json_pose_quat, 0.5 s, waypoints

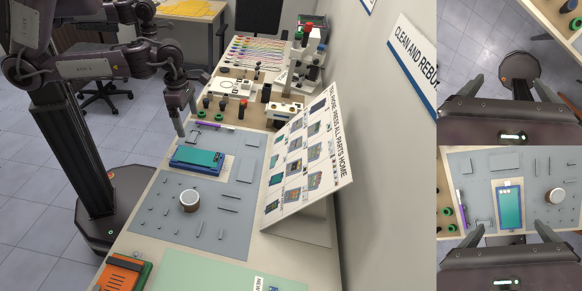R 314 -306 172, 15 -9 -98, -53 -85 0, 110. L 268 149 163, 0 0 -100, 0 -100 0, 110. Base. Camera 200 -932 652, 24 70 -68, 95 -30 2
{"right": {"position": [0.314, -0.306, 0.172], "rotation": [0.024, 0.958, -0.274, 0.085], "gripper": 0.110}, "left": {"position": [0.268, 0.149, 0.163], "rotation": [0.000, 1.000, 0.000, -0.001], "gripper": 0.110}, "base": [0.000, 0.000, 0.000]}

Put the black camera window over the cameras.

{"right": {"position": [0.313, -0.305, 0.173], "rotation": [0.023, 0.958, -0.274, 0.084]}, "left": {"position": [0.269, 0.149, 0.163]}}
